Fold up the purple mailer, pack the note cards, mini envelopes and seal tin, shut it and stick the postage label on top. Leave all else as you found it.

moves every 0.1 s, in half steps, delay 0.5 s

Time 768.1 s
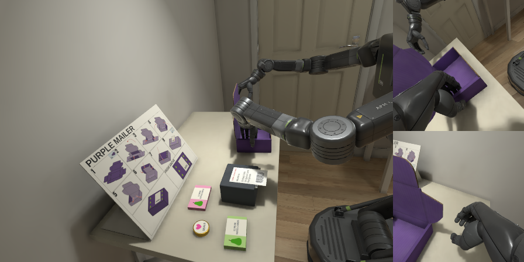C527 R546610539481588456404492525026t515526624i521567625m504567625r488568621l473570609e656583564 L541626461500600500467500406025t515471624i521431626m504431626r488430621l472432609e572580374

L514576514e506532511
L505582502e510538505
L501556497
L501520497
hold
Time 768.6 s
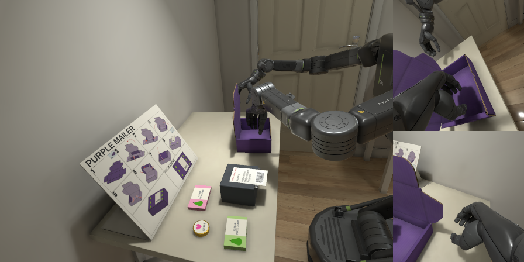C527 R546610539481588456404492525026t515526624i521567625m504567625r488568621l473570609e655583564 L551620472492600500495500400035t515478624i521428626m504428626r488427622l472425609e571577373

hold
hold
L501498497
R502496499 L502496495
L504496494
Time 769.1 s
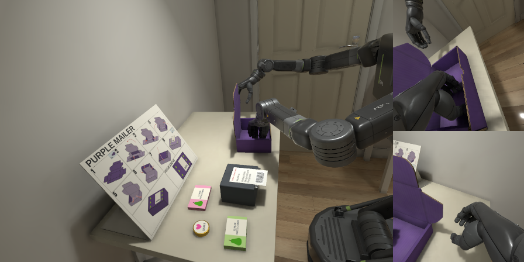C527 R546610539481588456404492525026t515526624i521567625m504567625r488568621l473570609e656583564 L552635474491600500500500400036t515479624i521428626m504428626r488427622l472425609e572583374

L502496495
hold
hold
hold
R491496469 L499506498
R481496441e472498487 L499516498500498500500
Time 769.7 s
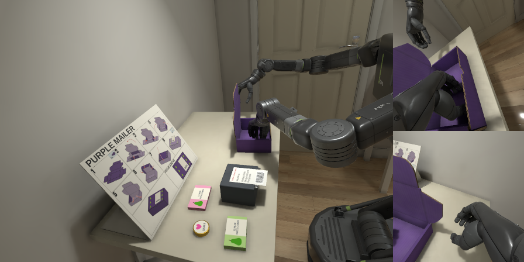C527 R546610539481588456404492525026t515526624i521567625m504567625r488568621l473570609e656583564 L553634474491600500500500400036t515479624i521428626m504428626r488427622l472425609e573583374

R481498428500498500500 L499520498
R488498438 L499518498
R510498458500504500500 L501514497i500499500
R531500474500510500500 L501514496
R541502483500514500500 Li500498500
R541506479500516500500i500498500
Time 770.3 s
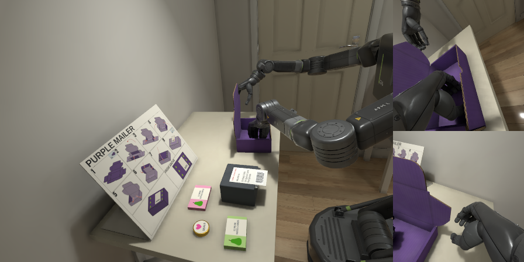C527 R543610530481588456403492525026t515526624i521567625m504567625r488568621l473570609e651583562 L552637474492600500501500400036t515479624i521428626m504428626r488427622l472425609e573584374

R537508472506518504500 Li500497500
R533510467512520509500i499496500
R527510458516520515500i499494499
R518508451522518520500 Li500497501
R507504449525510523500i500493499
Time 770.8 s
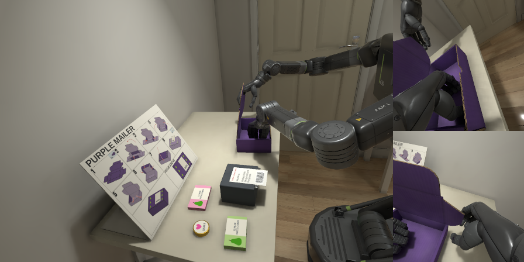C527 R548610523478588458406491532028t515526624i521570625m504567625r488568621l473570609e654585563 L552637474491600501501501400035t515479624i521429625m504428626r488427622l472425609e573584374

R495502451525502523500i501493499 Lt501500501
R486500454525498523500i501493499e477524477 Li500496502
R478498457523496522500i501494499
R468494465520496520500 Li500496501
R462496471516496515500
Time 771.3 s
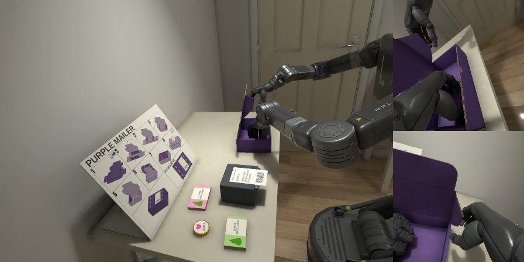C527 R554612514458588477415472545028t515526624i520570626m504567625r488568621l473570609e657592561 L552637474491600501501501400035t515479624i521429625m504428626r488427622l472425609e573584374

R459498481i500501500 Li500495501
R459498487503498503500i500503500
R459498493i500504500 Lt501501500
R465500498i501505501
R477500500i501505501 Li500495500
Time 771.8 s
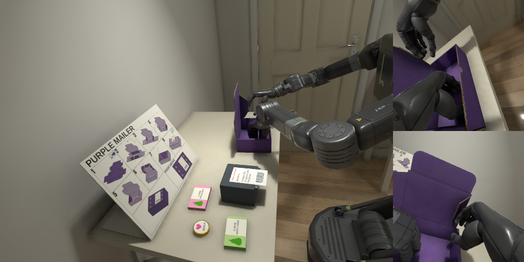C527 R548611505443582492422449536024t515526624i521562625m504567625r488568621l473570609e651598555 L552637474491600501501501400035t515478625i521429626m504428626r488427622l472425609e573584374

Lt500502500
Ri500504501m501502501 Li500494500
Lt500503500
R504498501
R522498501e513496512
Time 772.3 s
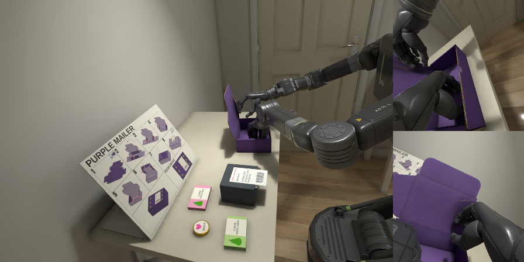C527 R539611504442581492422448535025t515526624i521565625m504566625r488568621l473570609e645598550 L552637474491600501501501400035t515478625i521428626m504428626r488427622l472425609e573584374

R541498507e526496520 Li501495501
R550498516496502495500i499502501e533494526 Lt500504500
R547498524490504489500
R538496535480504480500m499499499
R529494545473502473500m499499500 L503508497t500503501
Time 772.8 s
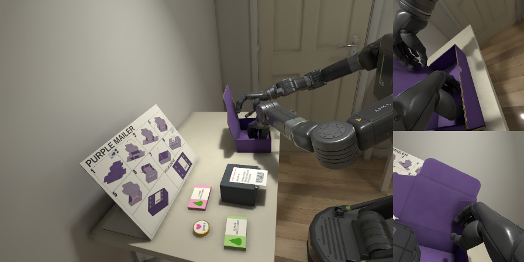C527 R540611503442581492422448535027t515526624i521568625m505568626r488568621l473570609e646598551 L552637474491600501501501400035t515478624i521428625m504428626r488427622l472425609e573584374

R523492553472502474500i500499499 L503484497498498501500t500499500i500499500m500501499
R527494556475502477500i501498499 L504454494499494498500t501493499i500503500m500503499r500505500l500505500
R541492555481498483500e552462537 L507416485502478495500t501485497i500509499m500505499
R556492548489490487500t500497501i500502500m500503500r500503500l500503500 L511396471505460492500t501481496i500510498m500505499
R548494515500474487500t500495501i500504500m500505500r500505500l500504500 L510396458509448488500t499501501i500502500m500502500r500501500
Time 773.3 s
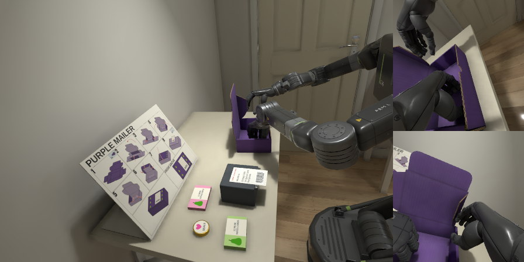C527 R551611510452586483418463543028t515526624i520569626m504567625r488568621l473570609e654594559 L552637474491600501501501400037t515480624i521427625m504428626r488427622l472425609e573584374

R528498477510460488500t500496500i500504500 L505412449512444485500t499505502i500499501
R512498457517452488500 L491446439513444483500t500499500i500502500m500502500
R511500454517450489500 L481474430514446480500t500502501i500499501m500499501
R513498455518448491500 L478490423516446479500t501495499i500502499m500501500e532494425
R516498456521448493500 L480492422517446481500t499506502i500498501m500499501
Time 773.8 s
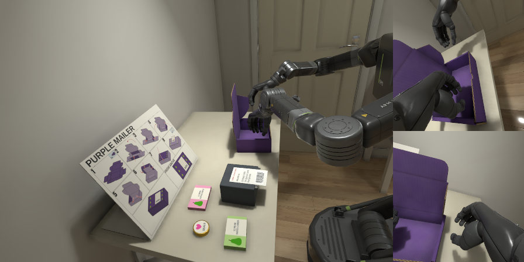C527 R562610522468589469410482540031t515524625i521570626m504570626r488570621l473573609e666585568 L554617469497600503526504403016t516465621i521435624m504433624r488432622l473430609e573577366

R513498455521448494500 L482490426518446485500
R509500454520448497500 L482492426521446486500
R498508454523448498500e453488483 L477496430521448488500t500502500
R487512453524450502500 L466496440522452490500
R474518452527450503500 L437498467519462493500
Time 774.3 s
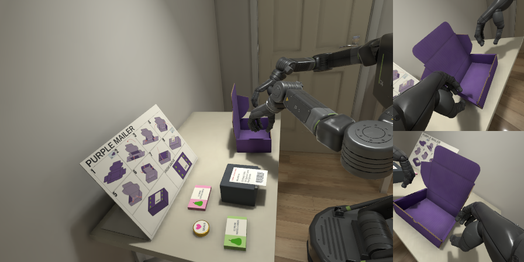C527 R566611511490596475401488494036t515522624i521572625m504572626r488573621l473574609e661580567 L550610451508598518570507428020t515469623i521434625m504433625r488432622l473430609e580574348

R469524454525454504500 L409502497515476495500
R469534460524458506500 L391504516513484495500
R474546469517466507500 L391504522513488495500e466512548
R484560480510478505500 L431500516508494499500
R497572491 L477496506
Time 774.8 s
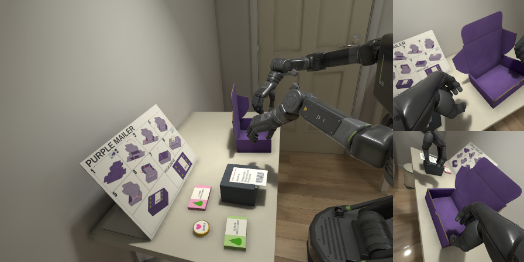C527 R565613500498600493414495449036t515522624i521572625m504572626r488573621l473574609e648578562 L541608436505592539594509466026t515474624i521433626m504432626r488432622l473430609e589574335

R504574499501498504500 L501496502501500502500
R504566501501500502500
R503552501 L503498501
R501536502
R503520503e502502499
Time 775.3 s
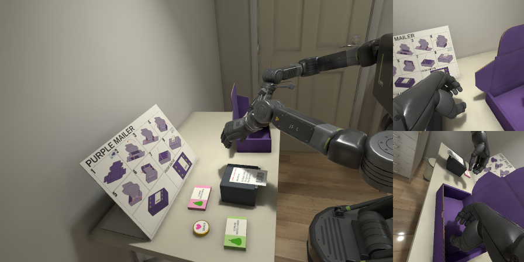C527 R558627493495600506430501429036t515522624i521572625m504572626r488573621l473574609e639583554 L520609440504588547597508475026t515474624i521433626m504432626r488432622l473430609e584577344

Ri500503501
hold
Ri500504501
hold
Ri500505501
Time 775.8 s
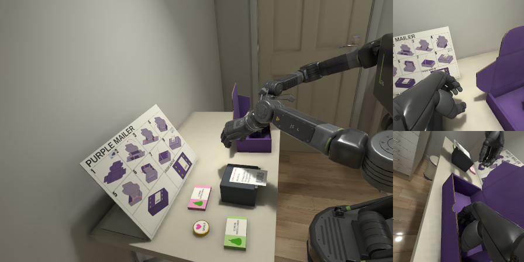C527 R558637492493600506430499428035t515521624i521570625m504572626r488573621l473574609e640588553 L520609439504588548597509475026t515474624i521433626m504432626r488432622l473430609e584577344

L499498504
Rt501500501 L500498506
Ri500506502
hold
Ri500506501
Ri500507501
L502498518
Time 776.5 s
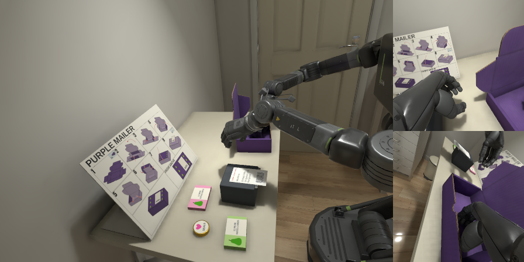C527 R558637492493600506430499428035t514522624i521570625m504572626r488573621l473574609e640587553 L520609440504588548596509475026t515474624i521433626m504432626r488432622l473430609e583577344

Rt502498500i500508501 L508500546
L515500565
L517500566
Ri500509501 L523498547500498500500
L530498519500494500500
L536500500500490500500
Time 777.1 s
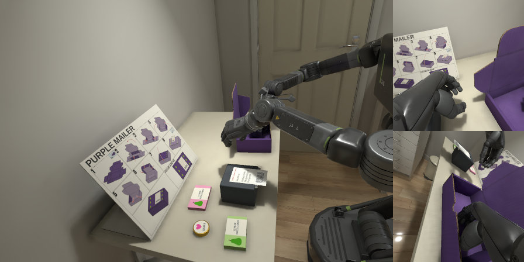C527 R558637492493600506430500428034t515522625i521570625m504572626r488573621l473574609e640587553 L521609444504588548596509475026t515474624i521433626m504432626r488432622l473430609e582578347

L539502497500488500500
Rt502497501i500509502 L540506500499486503500i500502499
Ri500510502 L542508504499484503500i500503499
L543510512497482510500i500505499e498514511
Rt502497500 L541510519494480519500i500506499
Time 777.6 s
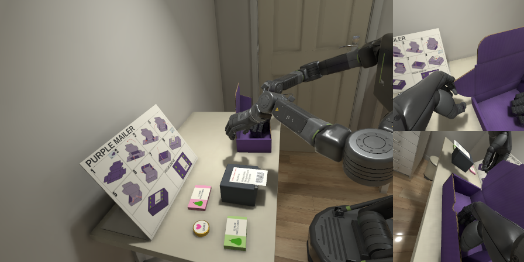C527 R558637492493600506430499428034t515522624i521571625m504572626r488573621l473574609e640587553 L527609453503588548597509478027t515474624i521432626m504432626r488432622l473430609e579580353

Ri500511501 L535508528491482527500i500507499
Ri500512501 L532504535489488529500
L523502541489496529500i500506499
L514500544489500529500i500506499
L505498543491502529500
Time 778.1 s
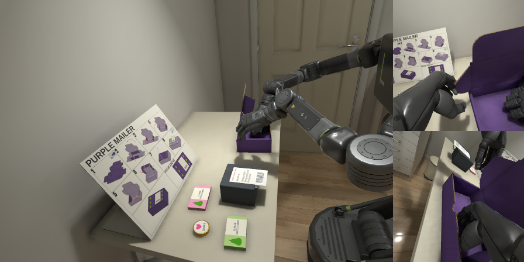C527 R558637492493600506430499428034t515522625i521570625m504572626r488573621l473574609e640587553 L536611454491588546599514493028t515473624i521429626m504432626r488432622l473430609e581583352

Ri500512502 L499498543491504529500i500504499e490508544
Rt501497501 L489500540494504524500
Ri499513502 L481498537495504517500i500500499
Ri499513501 L475498532497504510500
L470498530498502505500i501497500
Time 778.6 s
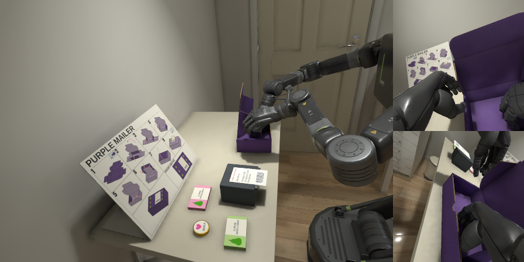C527 R558637492493600505430499428035t515522624i521571625m504572626r488573621l473574609e640587553 L541611463462585537591541498025t515473624i521435625m504432626r488432622l473430609e577590366

Ri500513501 L468500524i501496501
L471500519i501495502
L477502513
Rt500497500 Li501496501
Ri501505500 L494500502i500496501
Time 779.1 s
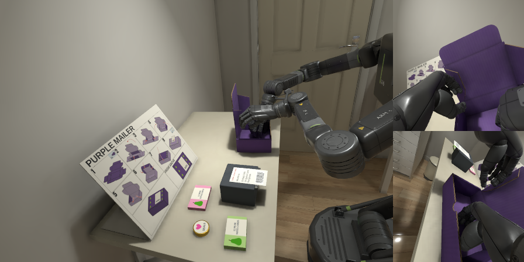C527 R558637493493600505430499428036t516522625i520572626m504572626r488573621l473574609e640587553 L536611472452581535585553494023t515473624i520437624m504432626r488432622l473430609e576591374

Ri501504500 Le496492499
Ri501503500 Li500496501
Rt499503500i501499500
Rt500509499i500494499m501498499
Rt500515497i500491499m501496499 Lm500500499
